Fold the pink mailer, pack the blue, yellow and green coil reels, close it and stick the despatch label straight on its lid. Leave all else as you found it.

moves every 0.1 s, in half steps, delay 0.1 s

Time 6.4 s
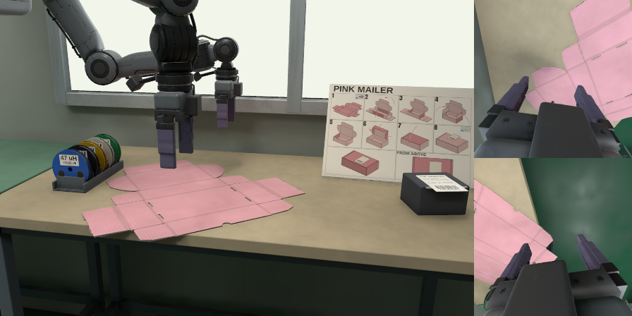C517 R474561449500600500480500402094e413465419 L495570572500600500479500402094e405528578

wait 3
Le502498490
hold
Le504498489
R498500499 L498500499
R481508499 L480502486
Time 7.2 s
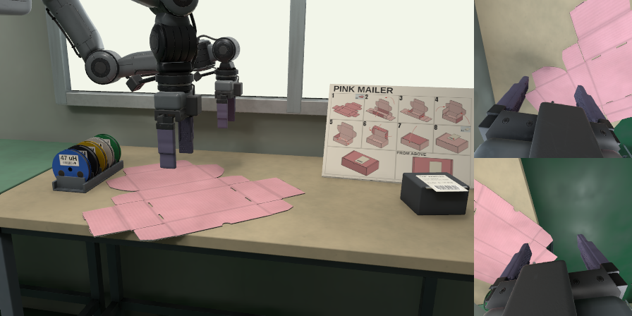C517 R473561449500600500480500402094e413465419 L495570572500600500479500402094e405528576

R456518498 L456506470e463516479
R439524498 L441510460e453520471
R439522498 L439506459e451518470
R443522497 L442504462e451516472
R443522497 L442504462
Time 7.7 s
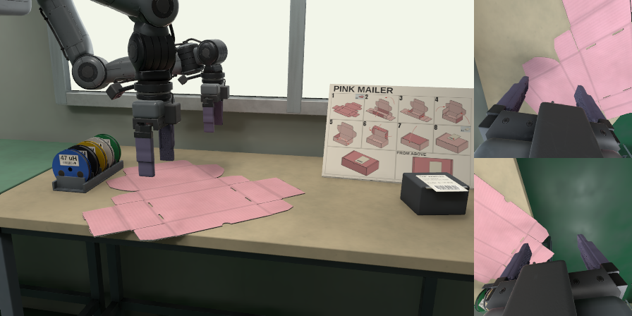C517 R462565448500600500480500402094e407468410 L484571564501600500479500402094e396532570

R441524498 L441506460
R441524498 L441506460
R441522497 L442506462
R443522497 L444508461
R461516500 L461506472
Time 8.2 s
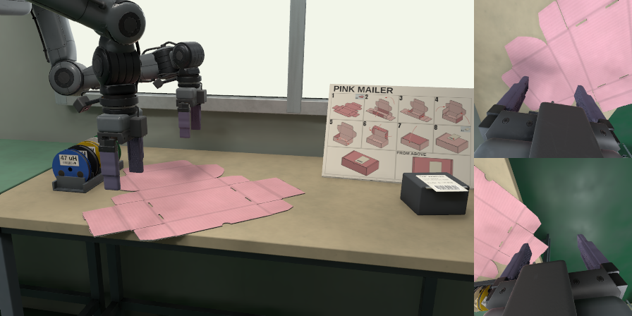C517 R445572448500600500480500402094e397472400 L466573553500600500480500402094e379536565

R485506501
hold
hold
hold
B500498502
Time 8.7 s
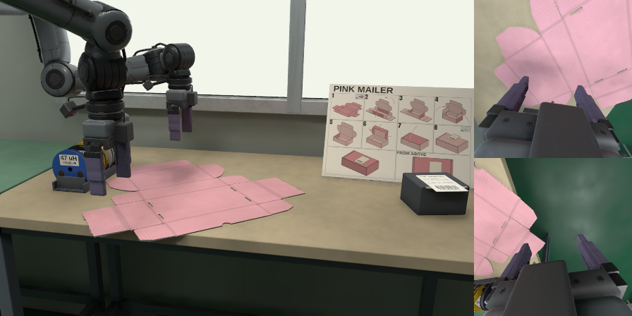C517 R441573447500600500479500402094e396473399 L463573550500600500479500402094e377536565

B501495506
B502491511
B502487516
B502482521
B503478526
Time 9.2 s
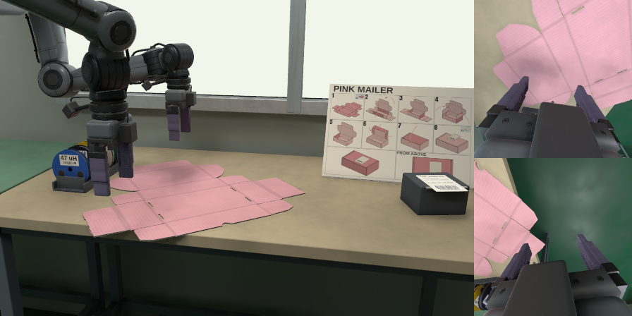C517 R444573447500600500483500401094e402473396 L461573550500600500483500401094e375536561

B505474531
B506471536
B506467541
B507464545
B507460549
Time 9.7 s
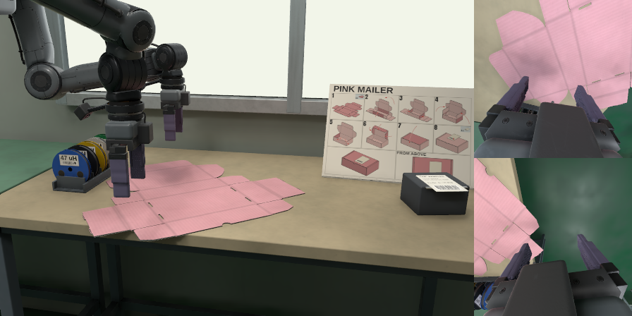C517 R452573445500600500495500400094e415473391 L457573550500600500495500400094e371536551

B508457553
B509453557
B510450561
B511448564
B512445567
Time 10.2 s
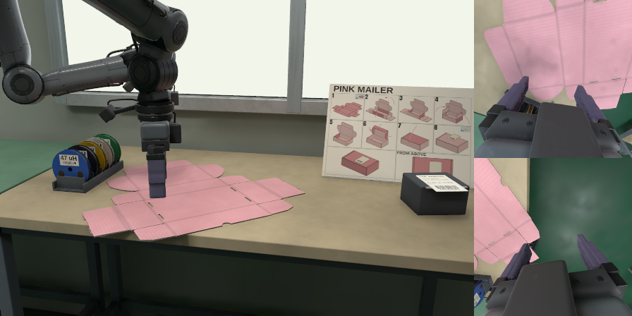C517 R466573445500600500516500401094e441473384 L450573548500600500516500401094e365536532

B512443570
B512440573
B513438576
B514437578
B515435580
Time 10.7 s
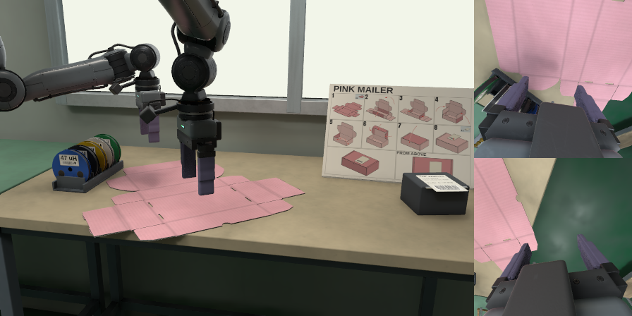C517 R487574449500600500545500411094e485473385 L440574543500600500545500411094e364536499

B515434582
B515433583
L500500500 B515432584
B515431585
B515431585
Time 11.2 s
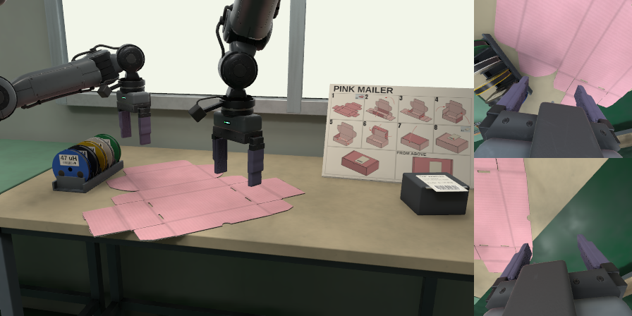C517 R506573461500600500571500429094e525473399 L432573535500600500570500429094e374536469

B516430586
B516430586
B516431585
B515432584
B515433583
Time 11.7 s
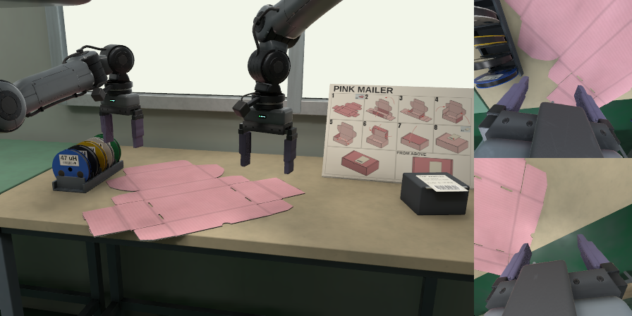C517 R520573476500600500588500453094e553473420 L427574526500600500588500453094e389536448

B515433582
B514434581
B514436579
B514438577
B513440574
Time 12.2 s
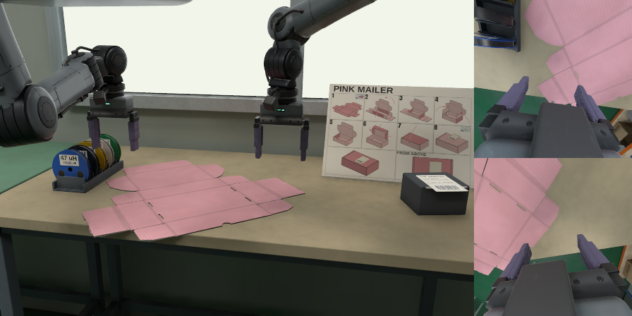C517 R529574498500600500599500485094e581473460 L425574514500600500599500485094e418536427

B512442571
B511445568
B511447565
B510450562
B509453558
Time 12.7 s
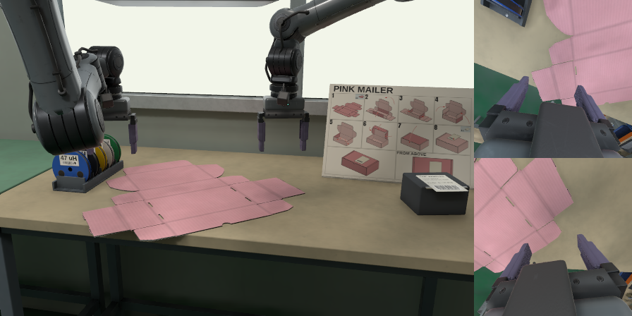C517 R530573517500600500599500512094e591473492 L426573505500600500599500511094e441536418

B509456554
B508459550
B507462546
B506466542
B505470537
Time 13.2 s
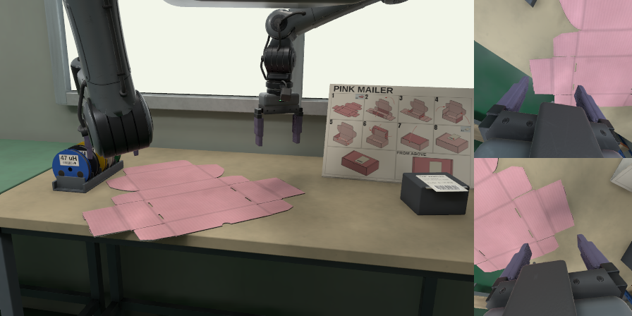C517 R529573530500600500595500531094e593473517 L429573498500600500595500531094e460536416

B505474532
B504477527
B503481523
B502485518
B501490513
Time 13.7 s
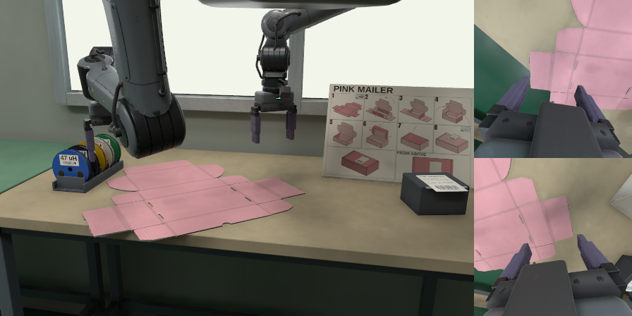C517 R527573538500600500591500541094e592473530 L431573495500600500591500541094e469536417

B501494508
hold
hold
hold
hold
